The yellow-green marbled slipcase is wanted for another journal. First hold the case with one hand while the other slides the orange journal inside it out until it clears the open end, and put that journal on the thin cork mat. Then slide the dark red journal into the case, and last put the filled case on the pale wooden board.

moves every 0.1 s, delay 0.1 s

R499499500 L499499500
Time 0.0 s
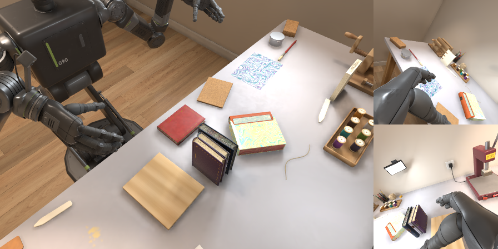C553 R454622340573555541547503412096t515488623i521606624m504606625r487607622l472604602e353652332 L524641484525539411406488469096t515512623i521394624m504394625r487393622l472396602e462693532

Lt500501499i500498499
Lt500508497i500491496m500495498r500498499
Lt499515492i500484491m500490494r500492495l499495497
Lt501520487i500479485m500482487r500485490l499489492
Lt501517487i500484488m500482486r500483488l498483485
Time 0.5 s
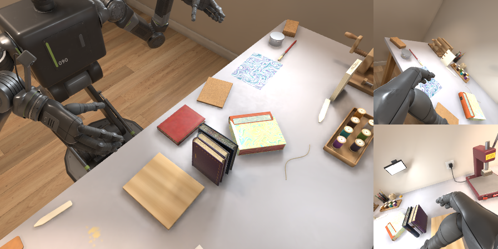C553 R454622340572556541547503412096t515488623i521606624m504606625r487607622l472604602e353652332 L524641484525539411406488469096t515520620i521388622m504389623r487390620l472395602e462693532

Lt500510491i500490490l499487488
Li500495494m500493494r500492494
Lt499501498m500497498r500494495l499496495
Lt500500499i501500500m500500501r500498498l499496496
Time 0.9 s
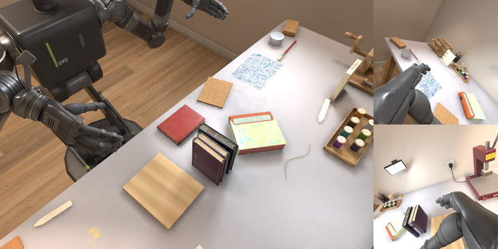C553 R454622340572556541547503412096t515488623i521606624m504606625r487607622l472604602e353652332 L524641484525539411406488469096t515536607i521371608m504370608r487372607l470378587e462693532

Li505495498m501505507r497499501
hold
Li503494497m500503506r497499502
Li501495496m500499502r499497500
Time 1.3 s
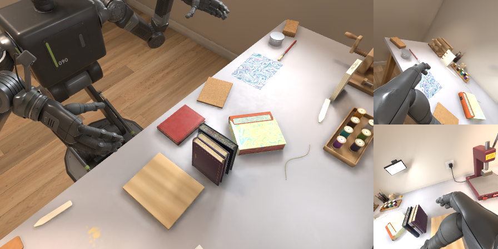C553 R454622340572556541547503412096t515488623i521606624m504606625r487607622l472604602e353652332 L524641484525539411406488469096t515536606i525367606m505374614r485370607l469375584e462693532

Li500494495m500496500r499496498
Lm500495499r499495497
Li500497497m500495499r499495497
Lm500495499r500496498
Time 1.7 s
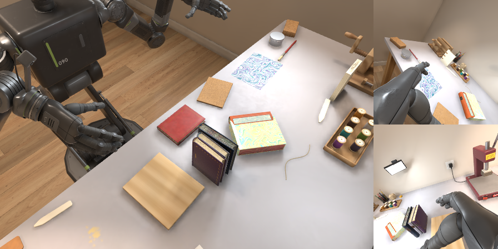C553 R454622340572556541547503412096t515488623i521606624m504606625r487607622l472604602e353652332 L524641484525539411406488469096t515536606i526360600m504370615r483366605l469375583e462693532

Lm500495499r500496497
Lm500495498r500496497
Lm500495498r500496497
Lm500495498
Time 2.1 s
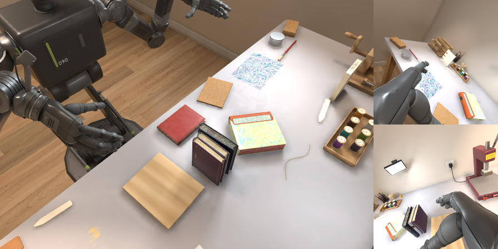C553 R454622340572556541547503412096t515488623i521606624m504606625r487607622l472604602e353652332 L524641484525539411406488469096t515536606i526359599m504363613r483359601l469375583e462693532

Lm500495498
Lm500495497
Lm500495497
L499498499m500495496
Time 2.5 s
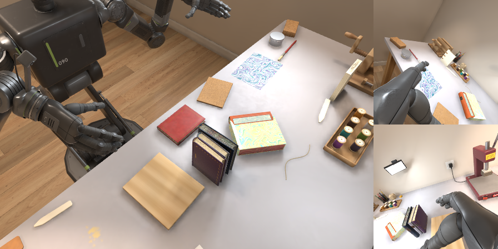C553 R454622340572556541547503412096t515488623i521606624m504606625r487607622l472604602e353652332 L524641484525539411406488469096t515536606i526359599m504357611r483357600l469375583e462693532

Lm500497498
hold
hold
L501500496501502499500
L503501492503504498500
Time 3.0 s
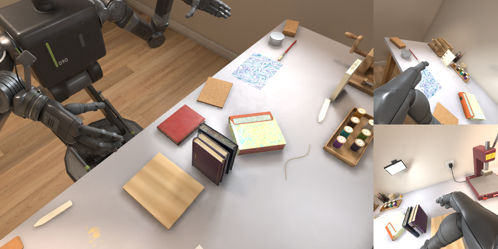C553 R454622340572556541547503412096t515488623i521606624m504606625r487607622l472604602e353652332 L524641484525539411406488469096t515536606i526359599m504352607r483357600l469375583e462692532

L507503484505507496500
L510504478507509495500
L512506471510512493500
L514507468511514492500
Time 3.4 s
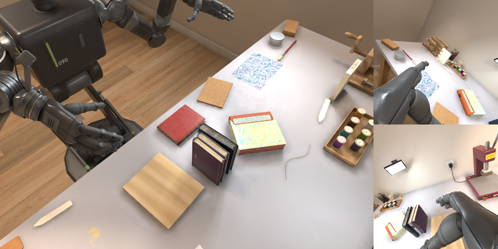C553 R454622340572556541547503412096t515488623i521606624m504606625r487607622l472604602e353652332 L526642478519544412403494476096t515536606i526359599m504352607r483357600l469375583e463692532

L515507466511515492500
L515507466511515492500
L514507466512515492500
L514507466511515492500
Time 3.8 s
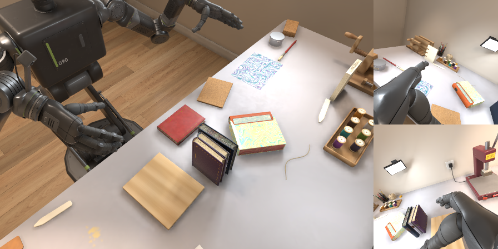C553 R454622340572556541547503412096t515488623i521606624m504606625r487607622l472604602e353652332 L531646465507555417400507497096t515536606i526359599m504352607r483357600l469375583e469687533

L514507465511515492500
L514507466511515492500
L514507465511515491500
L514507465511515491500
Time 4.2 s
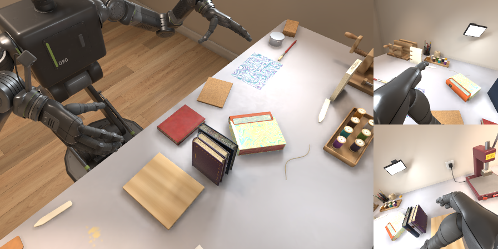C553 R454622340572556541547503412096t515488623i521606624m504606625r487607622l472604602e353652332 L537651450496569427404518522096t515536606i526359599m504352607r483357600l469375583e480676534

L513507465511515491500
L513506465511514492500
L514506465511514492500
L514507465511515492500
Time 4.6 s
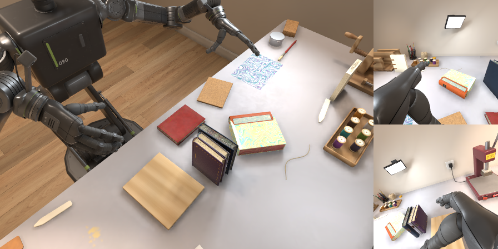C553 R454622340572556541547503412096t515488623i521606624m504606625r487607622l472604602e353652332 L541654438491578438412523542096t515536606i526359599m504352607r483357600l469375583e488668531

L513509466511515492500
L512510465511515492500
L512512465511515491500
L512513464511515491500
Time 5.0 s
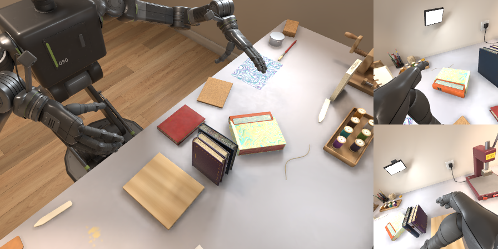C553 R454622340572556541547503412096t515488623i521606624m504606625r487607622l472604602e353652332 L547659425489588453426524563096t515536606i526359599m504352607r483357600l469375583e497663519

L512513465511515492500
L512513465511515492500
R499499500 L512513465511514491500
L511514465511514491500
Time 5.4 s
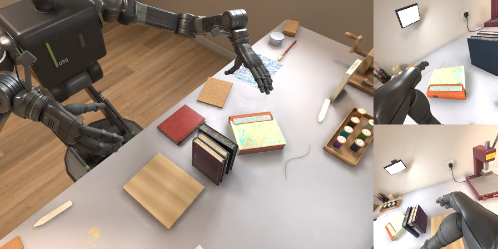C553 R454622340572556541547503412096t515488623i521606624m504606625r487607622l472604602e353652332 L552665411491595469444521580096t515536606i526359599m504352607r483357600l469375583e503662501

L512514465511514491500
L512514466511515492500
L512514466511515492500
L511514467510514492500
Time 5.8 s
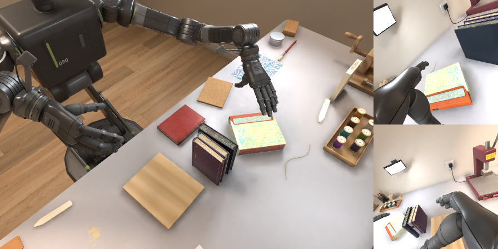C553 R454622340572556541547503412096t515488623i521606624m504606625r487607622l472604602e353652332 L556671397498599485464513592096t515536606i526359599m504352607r483357600l469375583e505657483

L510513469509513492500
L509512473509512493500
L507508480507509494500
L504505488504506496500
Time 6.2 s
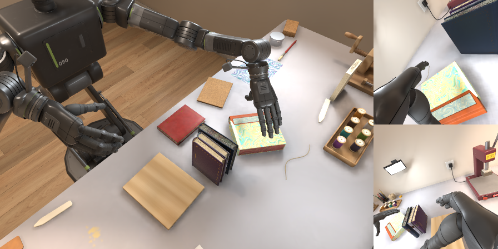C553 R454622340572556541547503412096t515488623i521606624m504606625r487607622l472604602e353652332 L561677385506600498482503598096t515536606i526359599m504352607r483357600l469375583e504648464

hold
L500500499
hold
hold
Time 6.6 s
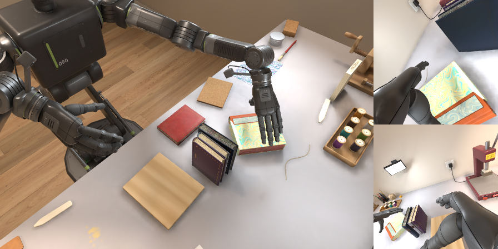C553 R454622340572556541547503412096t515488623i521606624m504606625r487607622l472604602e353652332 L562679382510600501488500599096t515536606i526359599m504352607r483357600l469375583e502644458

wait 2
L499499502
L499498503
hold
R499499501
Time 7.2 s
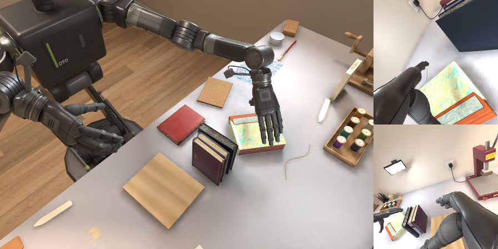C553 R454622340572556541547503412096t515488623i521606624m504606625r487607622l472604602e353652332 L562679382510600501488500599096t515536606i526359599m504352607r483357600l469375583e502644458

L498499501
hold
hold
L499502501
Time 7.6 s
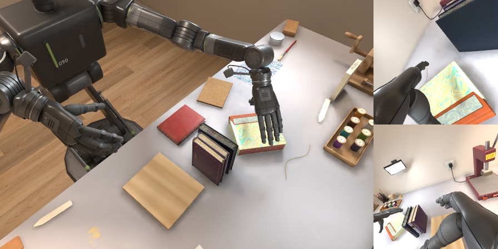C553 R454622340572556541547503412096t515488623i521606624m504606625r487607622l472604602e353652332 L562678382510600501488500599096t515536606i526359599m504352607r483357600l469375583e502644459

L499505501
L499510501501500500500
L499513501
L499518502
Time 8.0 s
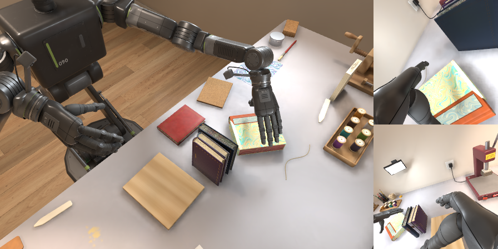C553 R454622340572556541547503412096t515488623i521606624m504606625r487607622l472604602e353652332 L562681382510600501488500599096t515536606i526359599m504352607r483357600l469375583e502645458

L499519502
L499517501
L499514501
L499509501
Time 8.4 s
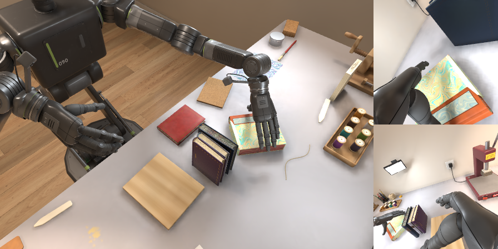C553 R454622340572556541547503412096t515488623i521606624m504606625r487607622l472604602e353652332 L562689382510600502488499599096t515536606i526359599m504352607r483357600l469375583e501649458

L499506501
hold
hold
hold
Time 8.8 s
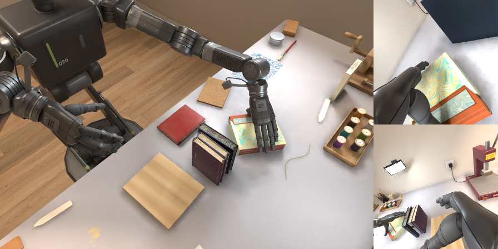C553 R454622340572556541547503412096t515488623i521606624m504606625r487607622l472604602e353652332 L562691382510600502488499599096t515536606i526359599m504352607r483357600l469375583e501650458

L499498500t500497502i495519514m500515508r503518513l501502503
L499498499t500492507i495521516m500531511r504525515l502506508
L500498497t500488510i496513509l503509510
L500500497t500492507i499506503m500523508r502511505l502511510
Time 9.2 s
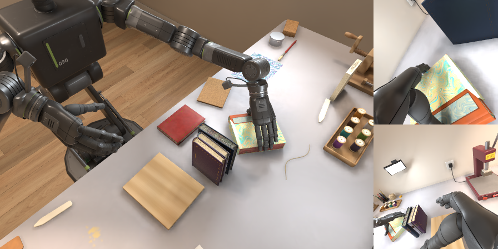C553 R454622340572555541547503412096t515488623i521606624m504606625r487607622l472604602e353652332 L562691381510599501488500599096t515534609i521374611m504377617r486377613l471381590e501649457

L500501495t500497501m499516507r501503501l501510508
L500501495t501498500i500502501m500513506l500506505
L500501496t501497501i500502501m500508503r501502501
L500499497t501494504i500503502m500506502r501502501l500501501
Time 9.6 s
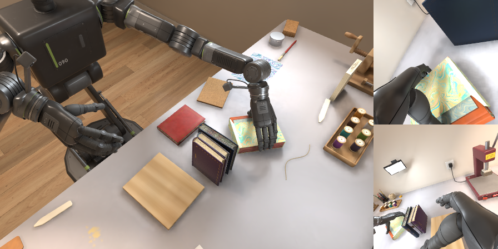C553 R454622340572556541547503412096t515488623i521606624m504606625r487607622l472604602e353652332 L562691379510600502488499599096t515534609i521377612m504387623r487381614l472390598e500646453

Lt500495503i500501501l500502501
Lt500495503i500501501m500504501r500501500
L499501501499500499500t500496503m500504501
L499502501497500499500t500495503
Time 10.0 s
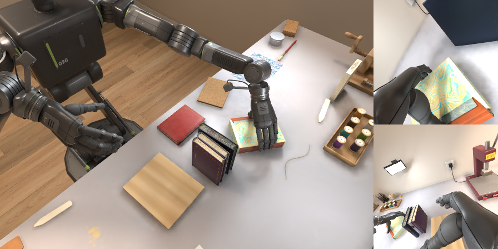C553 R454622340572555541547503412096t515488623i521606624m504606625r487607622l472604602e353652332 L562690379510599502488499599096t515532609i521379614m504388623r488383615l472392599e499645452

L499504502495500499500t500495504
L500505502494501499500m500503501r500499500
L500507502494501499500
L500509502493501499500t500493504
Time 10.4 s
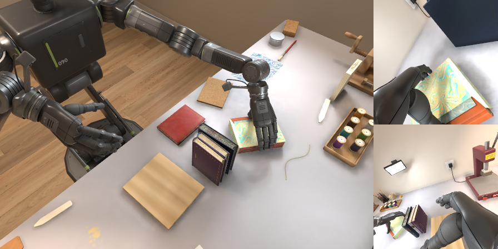C553 R454622340573555541547503412096t515488623i521606624m504606625r487607622l472604602e353652332 L562690379511599497489504599096t515533609i521379614m504388624r488382615l472392599e500648455

L500510502493500500500r500501500
L500509501494500500500
L500509500t501492506
L500509500r500499500
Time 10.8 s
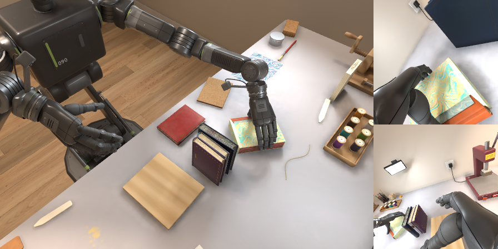C553 R454622340572555541547503412096t515488623i521606624m504606625r487607622l472604602e353652332 L562691379512599493488509599096t514535608i521379614m504387624r488383615l472392599e500651458

Lt501496502m500507501
Lt501500499i500504502m500513502l500502501
Lr500501500l500503503
Lt501494504i500503502m500509502
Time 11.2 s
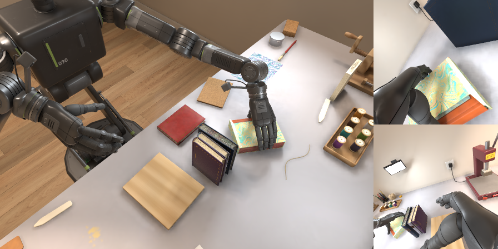C553 R454622340572555541547503412096t515488623i521606624m504606625r487607622l472604602e353652332 L562692379512599492489510599096t514535608i521382615m504389624r488382615l472393600e500652459

L499505501498501500500t501492506
Lm500508502r500499500
L500506501498500500500t501495503m500509502
Lt499500500m500510502
Lt499501499r500501500
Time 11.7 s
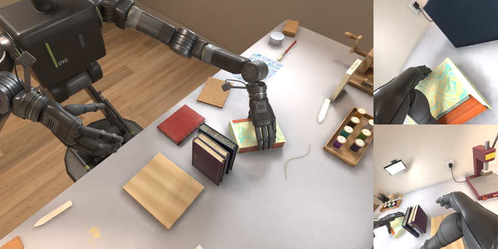C553 R454622340572555541547503412096t515488623i521606624m504606625r487607622l472604602e353652332 L563692378512599491489510599096t515528614i521383616m504389624r488382615l472395602e500652458

Lt499501499
hold
Lr500499500
Lt500497502m501509502
hold
L499505502t500498501m500505501
L499505502500500500500t500501499m500501500r500501500
L499503502501500501500t500502498i500499499m500499499r500500499l500499499
L499501502503499501500t500502498i500498498m500499499r500498498l500498499
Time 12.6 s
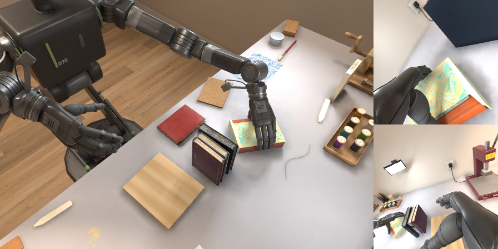C553 R454622340572555541547503412096t515488623i521606624m504606625r487607622l472604602e353652332 L562692379512599493489509599096t514533610i521383616m504387624r488383615l472395602e500652458

L499499502504499501500t500502498i500497498m500499499r500497498l500497498
L499497502505500501500t500503497i500496498m500499499r500496498l500497498
L499495502505500501500t501503497i500493496m500493494r500492494l500492494
L499495502m500490491l499487489
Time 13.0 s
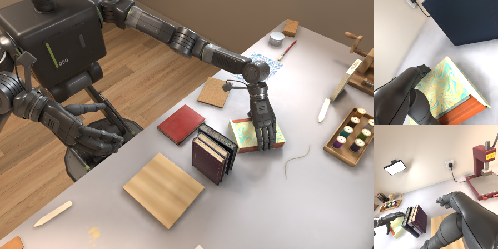C553 R454622340572556541547503412096t515488623i521606624m504606625r487607622l472604602e353652332 L562692379510599499488503599096t514536607i521379614m504385622r487379612l472393600e500650456

L499495502502499500500t501500499i500496497m500487487r500495496
Lt501498501m500492493
Lt501497503i500499499m500497497l499495495
Lt500497503
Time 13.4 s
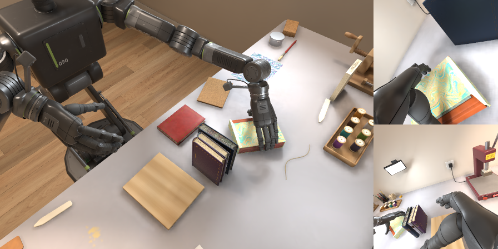C553 R454622340572556541547503412096t515488623i521606624m504606625r487607622l472604602e353652332 L563691380510599502487500599096t515535608i521374610m504372610r487372607l471379588e500647455

hold
L498499501
hold
Lt500495504i500505504m500504504r500505504l501505505
L499499501500501500500t500490508m500510508
Li500505504m500505504r500505504l501505505
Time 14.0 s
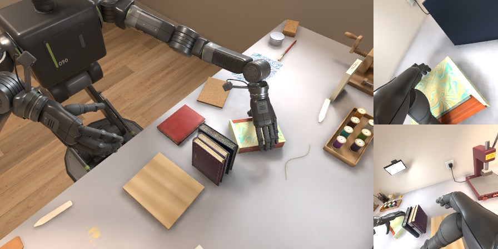C553 R454622340572556541547503412096t515488623i521606624m504606625r487607622l472604602e353652332 L562691380510599501487500599096t515533609i521374611m504373611r487373608l471380589e500647455

Lt500499501i500505504m500505504r500505504l500502502
Lt500502499i500505504m500503503r500505504
Lt500501499m500503502
Lt500498501i500500499
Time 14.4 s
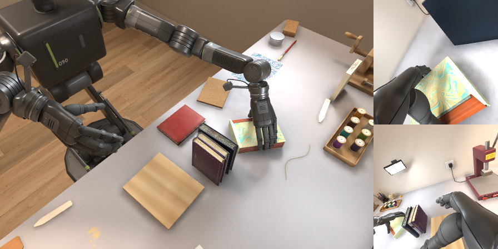C553 R454622340572556541547503412096t515488623i521606624m504606625r487607622l472604602e353652332 L562691379510600501488500599096t515527615i521381616m504382619r488381615l472385595e500647454

L499501502498500499500i500503501m500501500r500502501l500501501
L499502502497500499500t500496502i500505503m500502501r500506504l500505504
L499503503495500499500i500505503
L499504503495500499500t500496502i500506504m500503502r500505503l500505504
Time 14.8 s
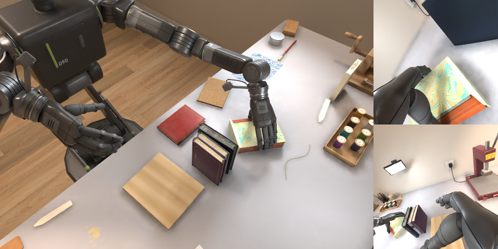C553 R454622340572556541547503412096t515488623i521606624m504606625r487607622l472604602e353652332 L562691379511599498488503599096t515524616i521382617m504384619r488385617l472389597e500650457

L499506504495500499500t502500500i500501500m500498499r500496497l500496497
L499505503495500500500t501500501m500498499r500496496
L499505503496500500500i500502501r500495496
Lr500498499
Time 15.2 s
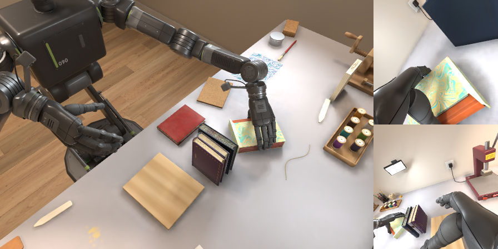C553 R454622340572556541547503412096t515488623i521606624m504606625r487607622l472604602e353652332 L562692380511599491489510599096t516524617i521381616m504383619r487382615l472386596e501654461

L499502502t498499500i500504502r500500501
Lt497499500i501506503r500501501
Lt499499500
Li501506503
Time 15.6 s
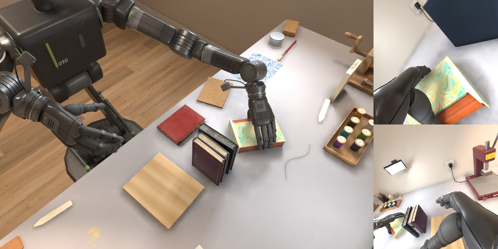C553 R454622340572555541547503412096t515488623i521606624m504606625r487607622l472604602e353652332 L562693380512599490488512599096t515524617i521380616m504383619r487382615l472386595e501655461

Li500504502m500502501r500504502l500502502
L499501502500501500500t500499500i500503501m500505503r500506504l500505504
Li500502501
Lm500499500r500501500
Lt499491504i500506503m500501499r500504501
Lt499478507i500513505m500505500r500506502
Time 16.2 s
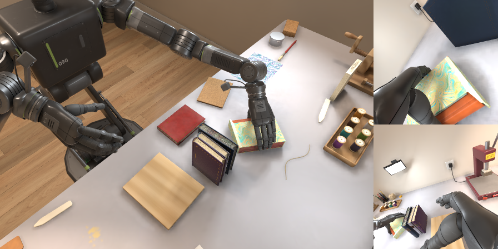C553 R454622340572555541547503412096t515488623i521606624m504606625r487607622l472604602e353652332 L562693380512599489489512599096t516524616i521380616m504384620r487384617l472391599e501655461

Lt500464508i500520507m500511502r501506502
Lt501461507i500522507m500512502r501507502
Li500522507l500501500
L499502501m500512502
Li500521507
Lr500506502
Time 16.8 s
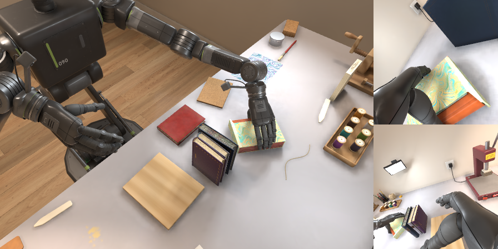C553 R454622340572556541547503412096t515488623i521606624m504606625r487607622l472604602e353652332 L562693380512599490489512599096t515520618i521383617m504386620r488385617l472392599e501655461

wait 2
L499501502
L499500502t500463506
L499497501
L499493501
L499486501t500464506
L499479501t499464506
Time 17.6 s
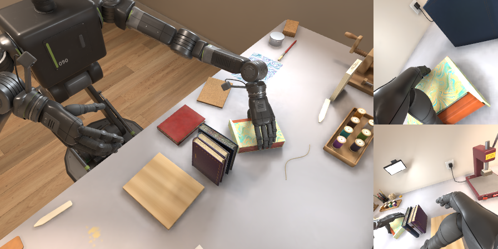C553 R454622339572556541547503412096t515488623i521606624m504606625r487607622l472604602e353652332 L562692380511599490489511599096t516519619i521383617m504386620r487385617l472392599e501655461

L499475500t498464506m500512503
L498477501
L499481500
L499486501t497464506m500513502
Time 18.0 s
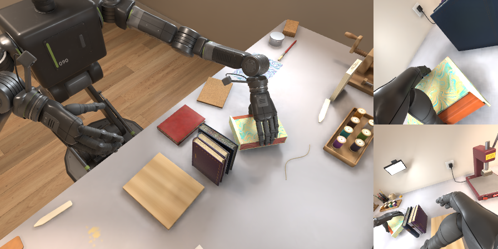C553 R454622340572556541547503412096t515488623i521606624m504606625r487607622l472604602e353652332 L562685380512599490489511599096t517519619i521383617m504386621r487385617l472392599e502652462

hold
L499495501
Lt497464506
hold
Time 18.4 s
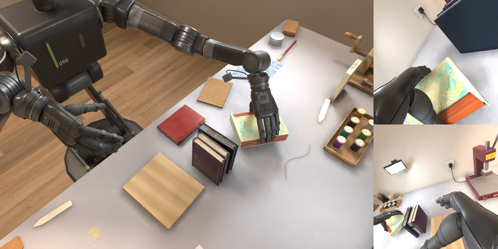C553 R454622340572556541547503412096t515488623i521606624m504606625r487607622l472604602e353652332 L563683380511599490489511599096t516520619i521383617m504386620r487385617l472392599e502651461

Lt497465506r501507502
Lm501513502
L498497501
Lt497465506i500521507r500506502
Lm500512502
Lt497465506
hold
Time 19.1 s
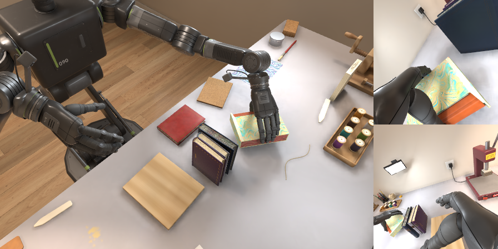C553 R454622340572556541547503412096t515488623i521606624m504606625r487607622l472604602e353652332 L562683380512599490489512599096t515520619i521384617m504386620r488386617l472392599e502651462

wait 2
Lt497466506
hold
Lr500507503
Lt498466506
hold
Lr500508503
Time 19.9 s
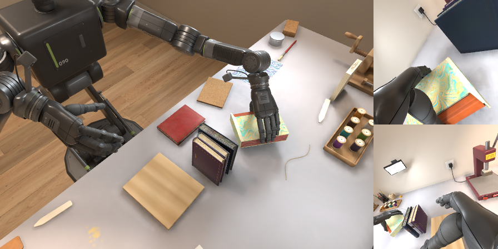C553 R454622340572556541547503412096t515488623i521606624m504606625r487607622l472604602e353652332 L563683380511599490489512599096t515520619i521383617m504386620r487385617l472392599e502651462

Rt500501501i500499501m500498500r500498500l500499501
R500499502498500499500t500507501i500493501m500493500r500493500l500495503 L498493500t498467506m501513502
R502498503496499498500t500509501i500488501m500488500r500488500l500492504 L497487501499500500500
R505498505493498496500t500508501i500493501m500489500r500489500l501492504 L495476501498499500500i499521507
R507498506490496493500t500506500i500495500m500495500r500495500l500498501 L494466501496499499500r501509503
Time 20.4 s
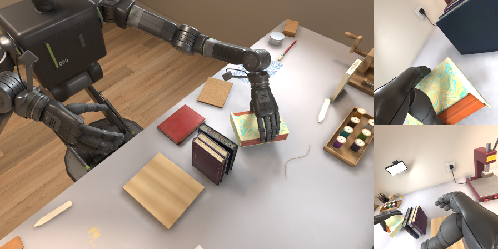C553 R455622340573556539548499412085t515496624i521596626m504597625r488597622l472598606e353652332 L562680380511599489489512599096t515520619i521384617m504386620r487386617l472392599e502651462

R510498508486495491500t500504501i500499500m500501500r500498500l500497501 L493457500495499499500e505489508
R512498508484495490500t500515501i500492500m500497500l500498501 L492451500494499499500
R513497509483495490500t500501500i500501500m500499500 L492448501494499499500r500509503
R513498509483495490500t500511500i500495501m500496500 L491449501494500499500
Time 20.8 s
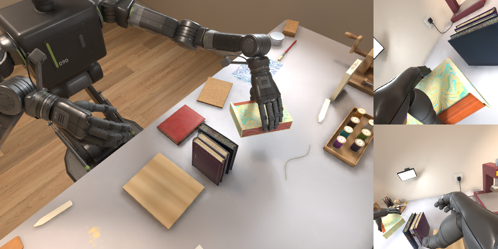C553 R460621342577555533552477418070t515506625i521590626m504593625r488593622l473593608e353655332 L560664379513598483488519597096t515520619i521383617m504386621r488386617l472392599e504648465

R513498509483495489500t500494499i500502500m500499500 L492449501494500499500
R513498509483495489500m500501500 L491449501494499500500t498468506
R513498509483495489500m500501500 L492449500494499499500
R513498509483495489500 L492449500494499499500
